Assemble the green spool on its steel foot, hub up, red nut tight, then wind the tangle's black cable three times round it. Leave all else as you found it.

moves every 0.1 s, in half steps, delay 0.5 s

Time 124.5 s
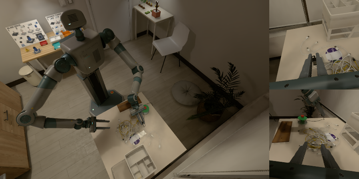C556 R434789351584552514516500401050e308705339 L517788350535572440414500449014e504740475

hold
hold
hold
hold
hold
L501498504
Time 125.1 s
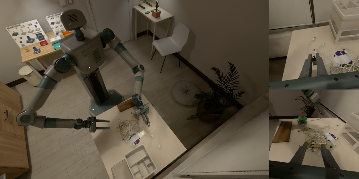C556 R434789351584552514516500401050e308705339 L524789351538570440415500448014e505740477

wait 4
L523500509498496501500
L550502517498492501500
L588508535497488499500
L617512554497484499500
L635516579497482499500
L637518600497480499500e531498565
L627528619500478500500e527506577
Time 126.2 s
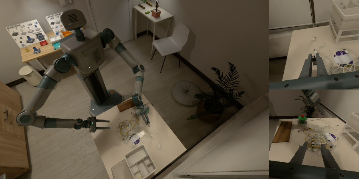C556 R434789351584552514516500401050e308705339 L525789351538570440415500447014e506740477

L612542631503478501500e521510584
L593554642503480503500e517514590
L574558649505480502500e512516598
L549552661507480506500e511514612
R499498503 L524538670507480508500e509510625
